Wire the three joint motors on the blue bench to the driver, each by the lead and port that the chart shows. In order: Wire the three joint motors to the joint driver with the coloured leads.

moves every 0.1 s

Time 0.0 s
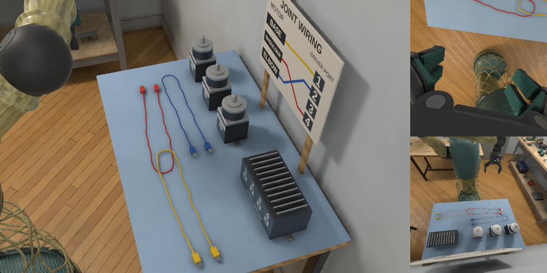C548 R402679511500600500514500401112e428610394

hold
hold
R501500499 B500500502
B500500503
R501500498500501500500 B500500505
R501500498 B501500506
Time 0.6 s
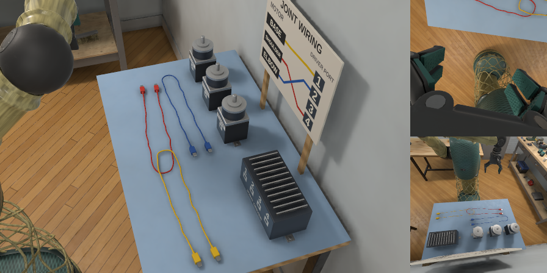C548 R402679512500600501514501401112e429610394

R502500497500501500500 B501500508
R504500496500501500500 B501500509
R504500495500501500500 B501500511
R505500494500502500500 B501500512
R506500493500502500500 B501500513
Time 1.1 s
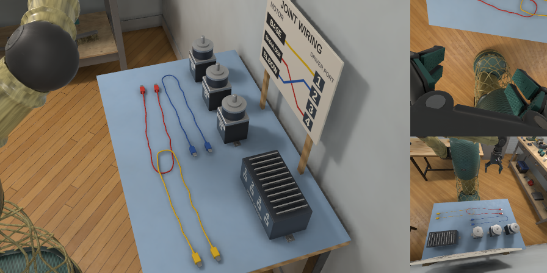C548 R401680513500600501516501401112e431609396

R507500492500502500500 B501500514
R508500491500503500500 B501500516
R508499491500503500500 B501500517
R508499490500503500500 B501500518
R510500489499503500500 B501500519
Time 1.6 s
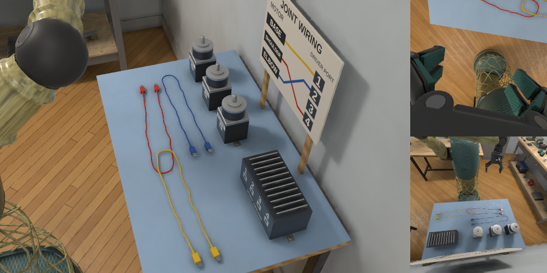C548 R400679514500600501517501401112e434609398

R511500488499504500500 B501500520
R511500488500504500500 B502500520
R512500487500504500500 B502500521
R513500486500504500500 B501500522
R512500486500504500500e502497484 B501500523
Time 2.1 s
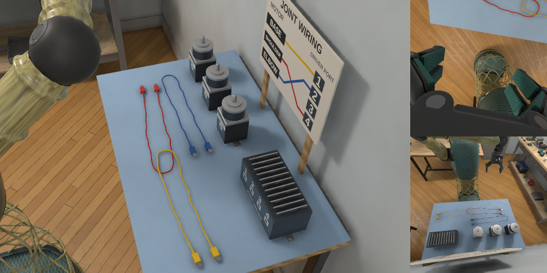C548 R399680514500600501517501402112e439609400

R512499486500504500500 B502500523
R513499486500505500500 B502500524
R515500485499505500500 B502500524
R514500484499505500500 B502500524
R514500484500505500500 B502500524
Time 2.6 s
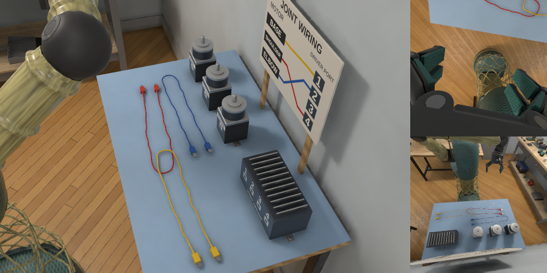C548 R399679514499600500517500401112e444609403

R514500484500504499500 B502500524
R515500484500504499500 B502500524
R515500485500505500500 B502500524
R515500485499505500500 B501500524
R514500484499505500500 B501500523
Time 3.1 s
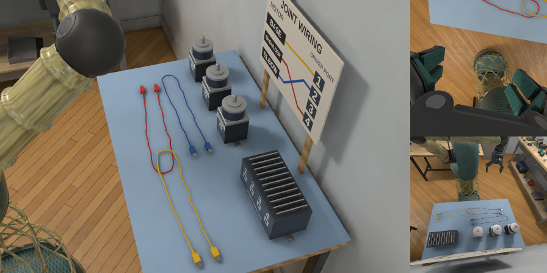C548 R399680514500600500518500402112e449609405

R513499484500505500500 B502500523
R514499485500505500500 B502500523
R515500486500504500500 B502500522
R514500486500504500500e504498481 B501500521
R513500485499505500500 B501500520
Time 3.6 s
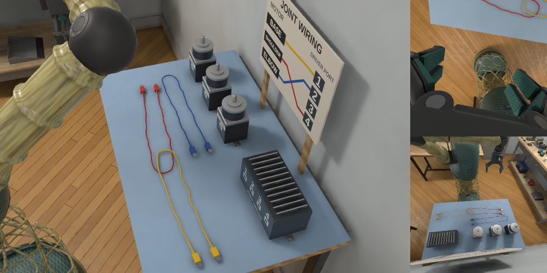C548 R400679514500600501517501401112e454609407

R512499485499504500500 B502500519
R512500487500504500500 B502500518
R513501488500504500500 B501500517
R511500488500504500500 B501500516
R509499488500503500500 B501500515
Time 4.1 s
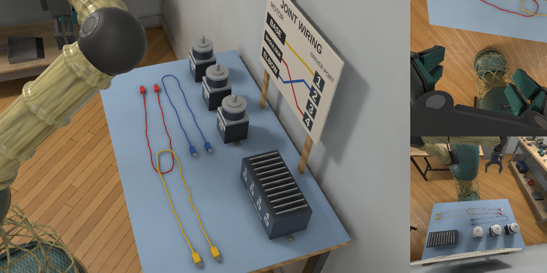C548 R400679513499600501516501401112e458609407

R509500490500503499500 B501500513
R509500491499503499500 B501500512
R508499491499503500500 B501500511
R507500492500502500500 B501500509
R507500493500502500500 B500500508
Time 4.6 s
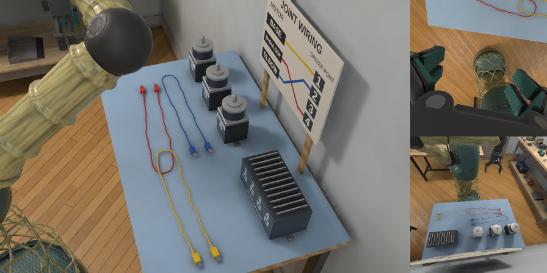C548 R402680512500600501515501401112e461610408

R506500494500502500500 B500500507
R504499495500502500500 B501500505
R503499497 B500500503
R503500497500501500500
R502500497
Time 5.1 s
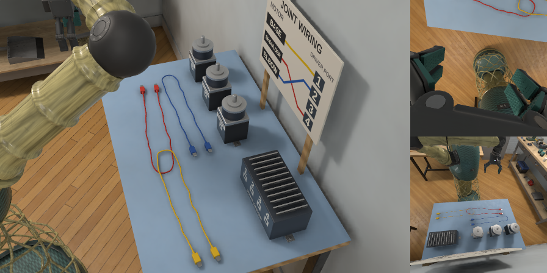C548 R403679511500600501514501401112e462610407

R502500498
hold
R500500500500501500500
hold
hold
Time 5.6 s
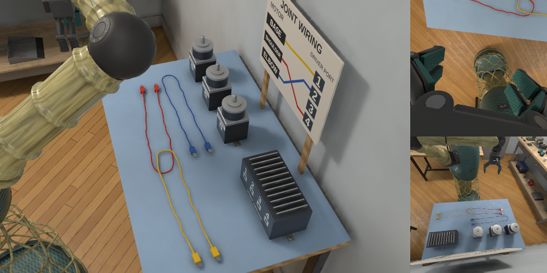C548 R403679510500600501513501401112e463611406

R500500500
hold
hold
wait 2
R500501502
R501502504501502500500
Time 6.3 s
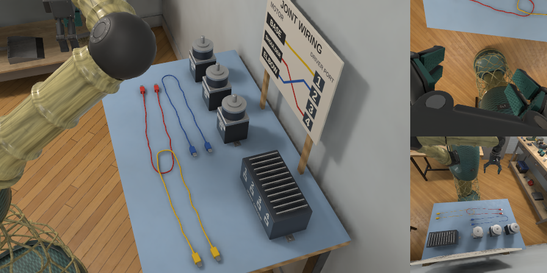C548 R403680511500600501513501401112e463611406

R502504507503504499500
R504505509504505499500
R505507512505506499500
R507509516507507499500e497497500
R508510518508508499500e496496500
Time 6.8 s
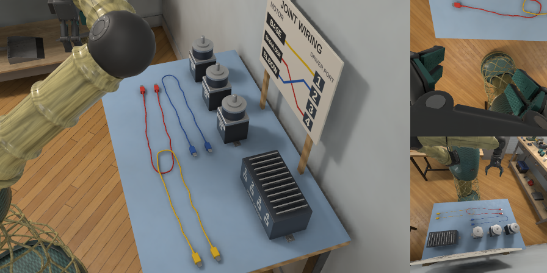C548 R406683516502600508504507400112e462610406

R509510520509509499500e497496500
R510511522510510500500e497496501
R512512524512511500500e497496501
R513512526513511500500e496496501
R513511526513511501500e496496501
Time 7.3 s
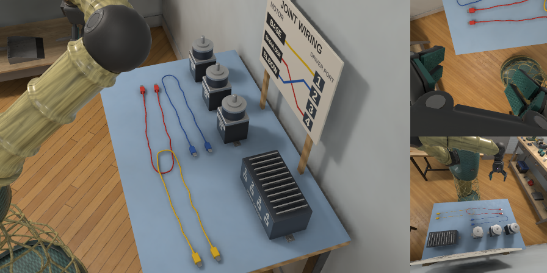C548 R412689528505597525485526404112e460608408

R514511527514511502500e496496501
R515511527515511502500e495495501
R514510526516510503500e495495501
R513509525516509505500e495494500
R512508524516508506500e494494501
